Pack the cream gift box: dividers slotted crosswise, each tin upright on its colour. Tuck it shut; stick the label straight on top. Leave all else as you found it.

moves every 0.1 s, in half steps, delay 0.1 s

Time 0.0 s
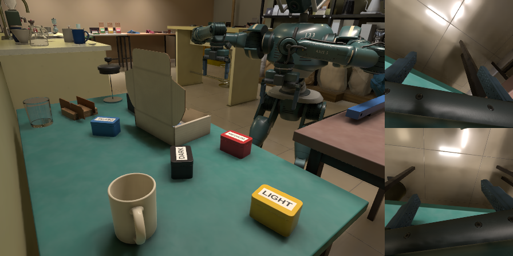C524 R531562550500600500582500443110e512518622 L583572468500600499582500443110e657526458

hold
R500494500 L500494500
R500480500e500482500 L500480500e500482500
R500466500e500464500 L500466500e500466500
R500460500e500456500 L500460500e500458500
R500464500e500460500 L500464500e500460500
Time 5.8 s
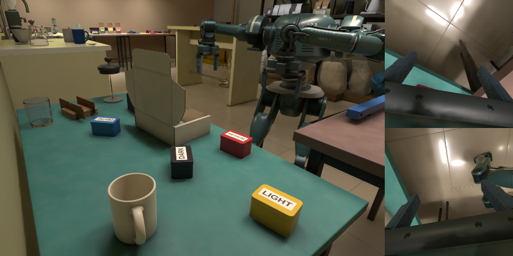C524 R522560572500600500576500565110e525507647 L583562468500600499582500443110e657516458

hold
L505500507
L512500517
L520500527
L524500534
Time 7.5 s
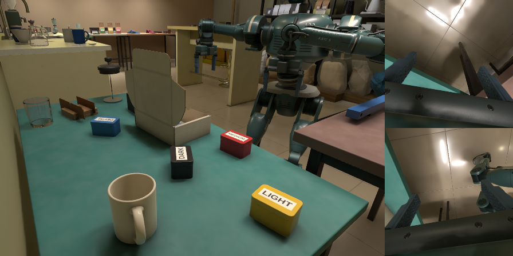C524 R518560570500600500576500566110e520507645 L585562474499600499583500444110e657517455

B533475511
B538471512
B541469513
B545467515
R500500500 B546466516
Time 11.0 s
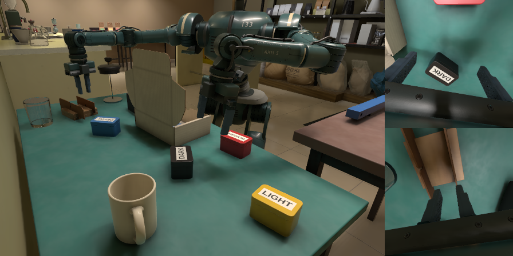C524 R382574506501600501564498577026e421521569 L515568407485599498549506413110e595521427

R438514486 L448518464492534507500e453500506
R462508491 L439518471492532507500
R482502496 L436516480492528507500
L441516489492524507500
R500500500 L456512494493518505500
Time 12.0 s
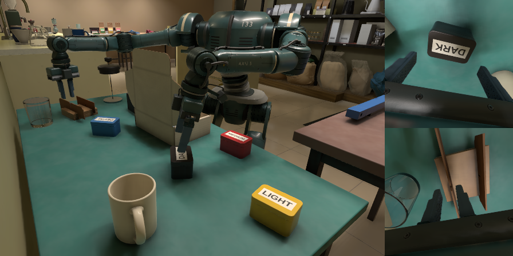C524 R368577502501600500564499577026e420525556 L493575397475597497511499401110e574523432

R503510499
R507522499 L501500498500502500500
R508532497
R505538498
R503536499
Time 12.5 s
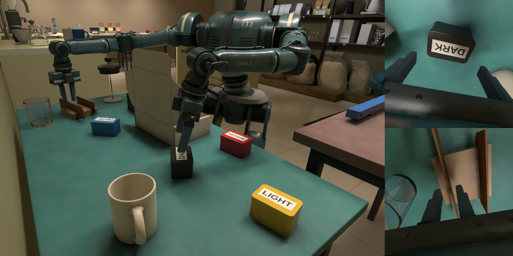C524 R369583502501600500564499577026e420526557 L493575397475597497510499401110e574523432

R500528500
hold
R500504500
R500500500500500500495
hold
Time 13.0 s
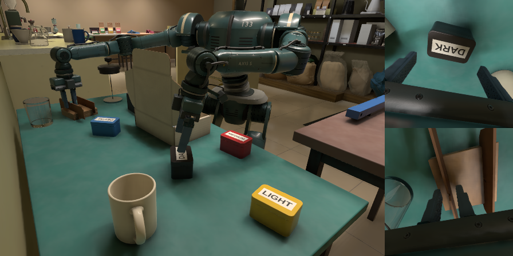C524 R369588502501600500564499577025e420528557 L493575397475597497510499401110e574523432

R500500500500500500495
hold
R500500500500500500495
hold
R500500500500500500497
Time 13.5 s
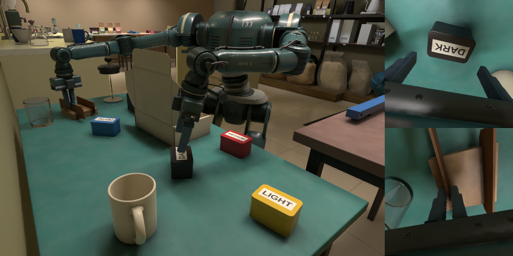C524 R369588502501600500564499577011e420528557 L493575397475597497510499401110e574523432

hold
R500500500500500500497
hold
hold
hold
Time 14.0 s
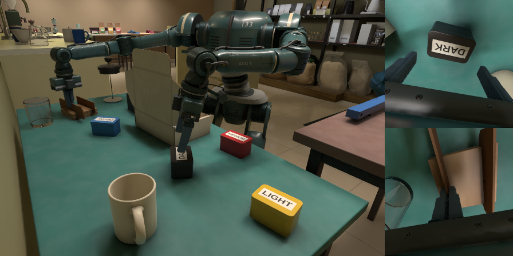C524 R369588502501600500564499577003e420528557 L493575397475597497510499401110e574523432

hold
R500488500500500500505
R502472501
R512452503e495474515
R528438507e498472532
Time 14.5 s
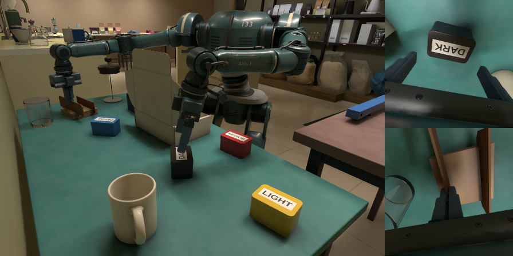C524 R370584502501600500564499577003e420527557 L493575397475597497510499401110e574523432

R554440517e504474557
R579452525500502500500e507468572
R593458527e511462574
R596464526501502498500
R597468524500504496500
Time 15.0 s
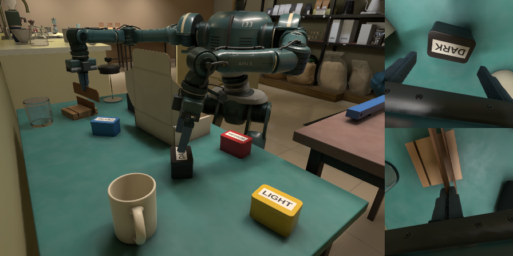C524 R389569508499600500565500576003e421518573 L493575397475597497510499401110e574523432

R598472523500504496500
R600480519501504498500
R603488512
R606494502499502497500
R605496490499504497500
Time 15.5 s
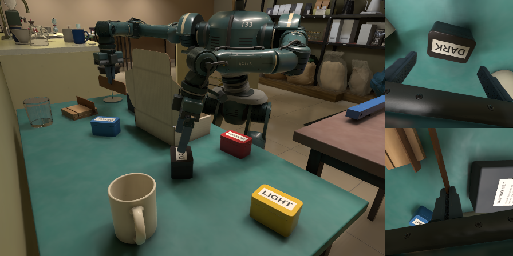C524 R416563513500600501567499574003e426510586 L493575397475597497510499401110e574523432

R603494479
R602494467501502498500
R598498458501502498500
R594500452
R590502446498504499500e479548401
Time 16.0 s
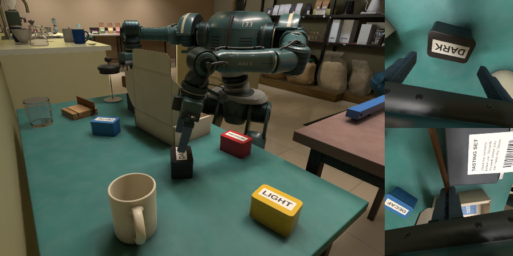C524 R444562505500600501569499573003e423515578 L493575397475597497510499401110e574523432

R585504439e487544385
R582510435501504498500e497548377
R578514431e507542379
R575518427500504500500e518526380
R569520427e521504392
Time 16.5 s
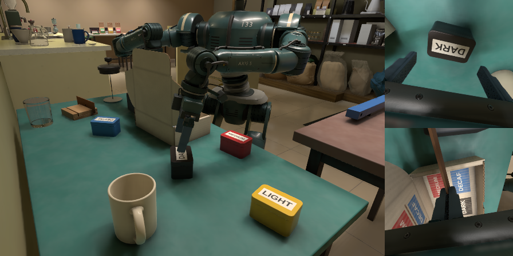C524 R467565487500600501571499570003e420528546 L493575397475597497510499401110e574523432

R561520429498502499500e525494407
R553518437498502499500e527502422
R537512456498502499500
R522508473
R511504487
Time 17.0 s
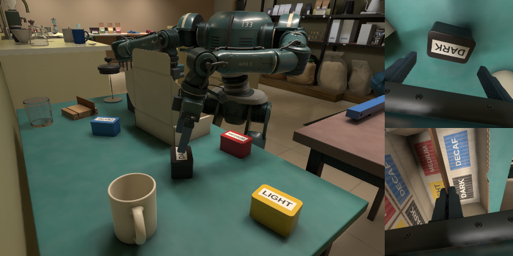C524 R481569471500600501573500569003e427529522 L493575397475597497510499401110e574524432

hold
R500500500
hold
R500502500
R497510501500502500500
R496524500
R496540500
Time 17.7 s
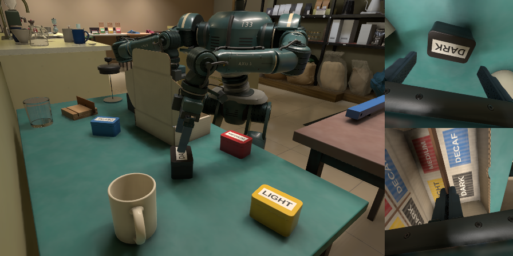C524 R481570470500600500573500568003e428530520 L493575397475597497510499401110e574523432

R498552499
R500558500
R500556500
R500546500
R500532500
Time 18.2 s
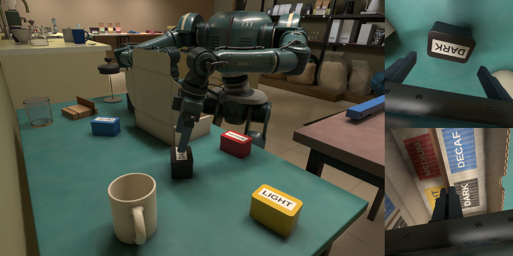C524 R481584470500600501573499568003e428536523 L493575397475597497510499401110e574523432

R500522500
R500516500
R500508500
hold
hold
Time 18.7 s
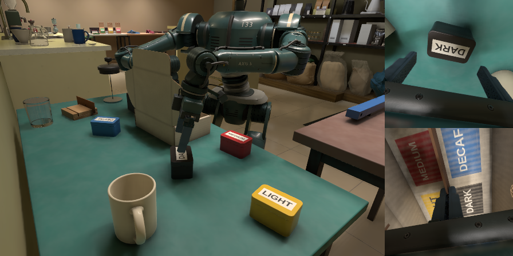C524 R481590470500600500573499568003e429539524 L493575397475597497510499401110e574523432

R500500500
R500504500
R500506500
R500500500
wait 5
R502500501500500500517
hold
hold
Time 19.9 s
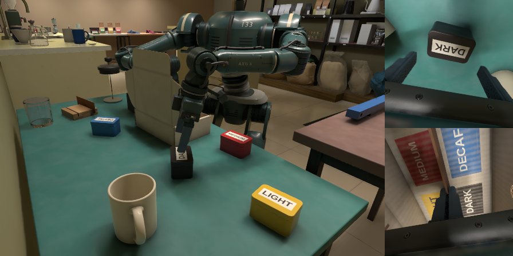C524 R481590470500600500573500568004e429539524 L493575397475597497510499401110e574523432

hold
hold
hold
R500496500
R500486500
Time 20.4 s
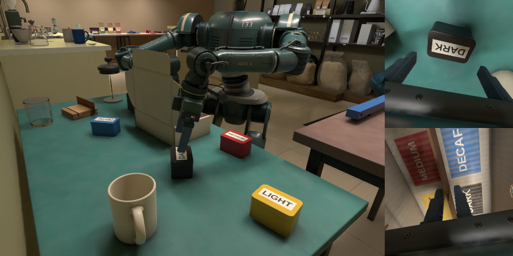C524 R481590470500600500573500568020e429539524 L493575397475597497510499401110e574523432

R497470501
R492446507
R482434523
R463448549499498497500
R443472572497496496506
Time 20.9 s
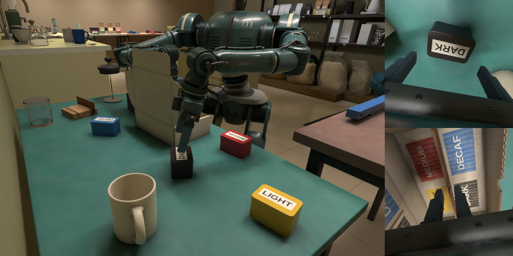C524 R479579472500600500573500568020e427534525 L493575397475597497510499401110e574523432

R434484582
R434488582499498497500
R431492580499498497500
R423494576499496497500
R417494567499496497500
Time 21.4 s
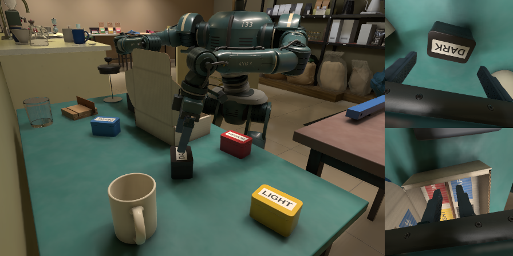C524 R462574494503600498572499570026e420525558 L493575397475597497510499401110e574523432

R411494557499498497500
R404496547498498499500
R400496536496498498500
R397496526497496496500
R396496519499496497500
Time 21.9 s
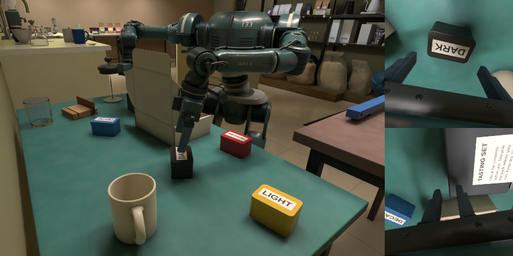C524 R437573508506600496570499572026e426511585 L493575397475597497510499401110e574523432

R397498515496496498500
R395500516496496498500
R395502516497496496500
R396506514497496496500
R397510515496496498500
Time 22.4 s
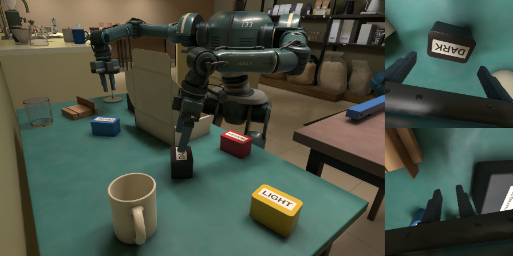C524 R408572513511599493567498574026e427510587 L493575397475597497510499401110e574523432

R399512516496496498500
R405514517496496498500
R422516515496496498500
R443512512
R466506506
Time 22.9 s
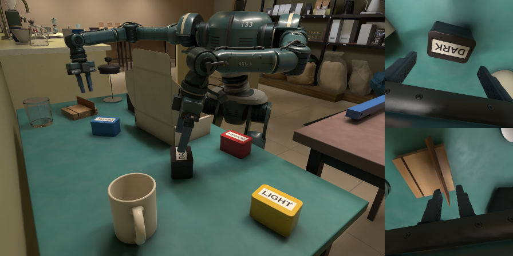C524 R381576518514598489564499577026e423515580 L493575397475597497510499401110e574523432

R486502502
hold
R500502500500500500500
hold
hold
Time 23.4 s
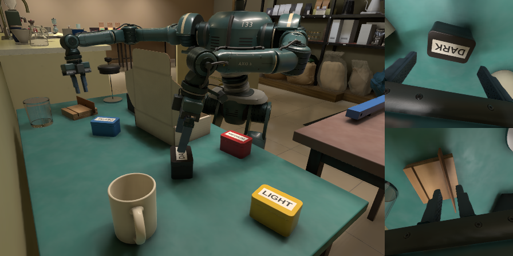C524 R377576519514598489564499577026e422516577 L493575397475597497510499401110e574523432

hold
hold
hold
R500510500
R498522499
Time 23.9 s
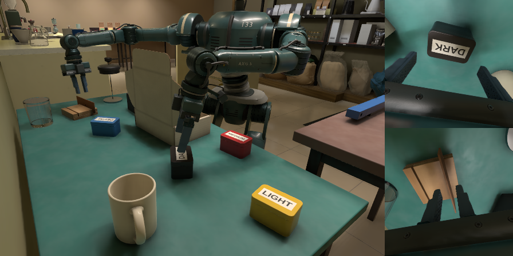C524 R377577519514598489564499577026e422516577 L493575397475597497510499401110e574523432

R499534497
R499540497
R500536500
R502526501
R500512500
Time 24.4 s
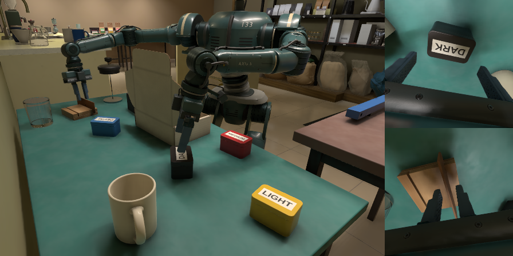C524 R377585519514598489564499577026e422518576 L493575397475597497510499401110e574523432

R500504500
hold
R500500500500500500495
hold
R500498500500500500495
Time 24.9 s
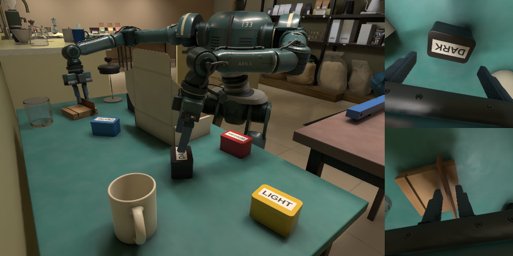C524 R377587519514598489564499577021e422519576 L493575397475597497510499401110e574523432

hold
R500500500500500500495
hold
R500500500500500500497
hold
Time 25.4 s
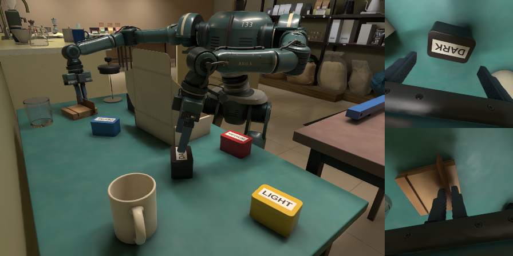C524 R377587519514598489564499577011e422519576 L493575397475597497510499401110e574523432

R500500500500500500497
hold
hold
hold
hold
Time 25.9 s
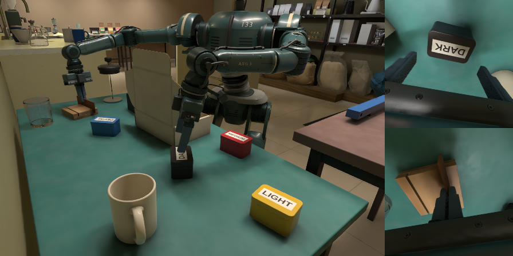C524 R377587519514598489564499577003e422519576 L493575397475597497510499401110e574523432

R500488500500500500505
R503472499
R513454500500506500500
R530442501502512501500
R554450504502522501500
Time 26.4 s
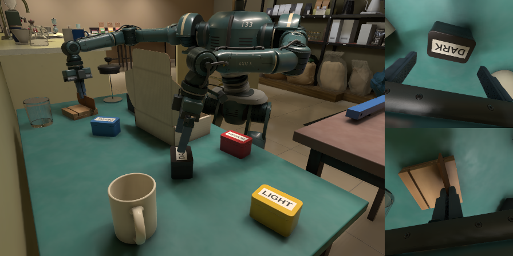C524 R378581518514598489565499576003e423517577 L493575397475597497510499401110e574523432

R577466502502532501500
R588474502504534500500e524470552
R592476502504534500500e523480544
R595478501503536499500
R595480501503536499500
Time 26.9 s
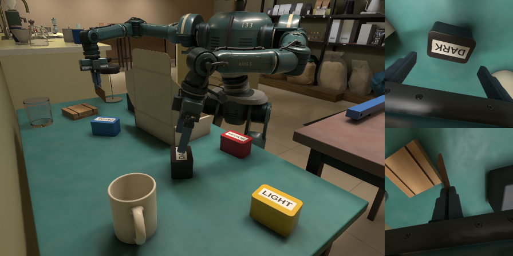C524 R398571519509599489584499555003e429508591 L493575397475597497510499401110e574524432

R593484500502536501500
R593486496500536500500
R593488491501534498500
R590490488503534499500
R586494482500536500500
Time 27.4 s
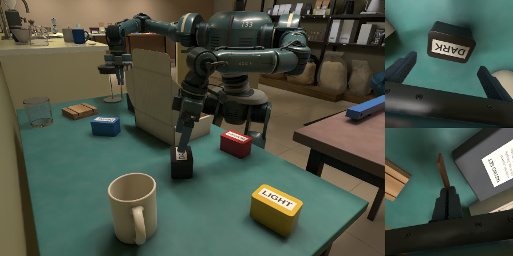C524 R425566518504599489597499523003e434503598 L493575397475597497510499401110e574524432

R582496473500536500500
R579498465500536500500
R575500459500536500500
R571500454498536499500
R570502447497536501500
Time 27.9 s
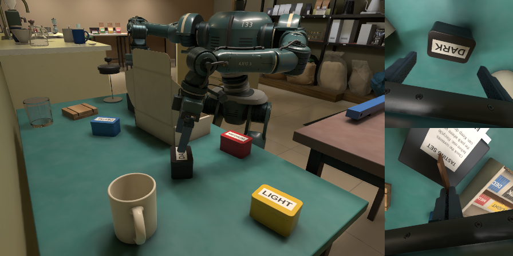C524 R447565511498599489599501490003e428509589 L493575397475597497510499401110e574523432

R569504444497536501500e465558379
R568504442497536501500e476556371
R569504440497536501500e489554362
R570508438498536499500
R569508435496536500500
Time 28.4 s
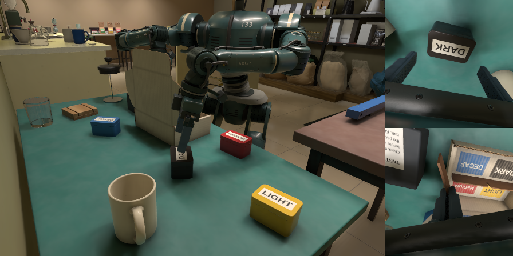C524 R466566495493599488590502457003e419524555 L493575397475597497510499401110e574523432

R569506435496536500500e526514373
R564506440496532500500e527484389
R555506446497528501500e530474406
R539504461498522499500e524480436
R525502476498512499500e516484463
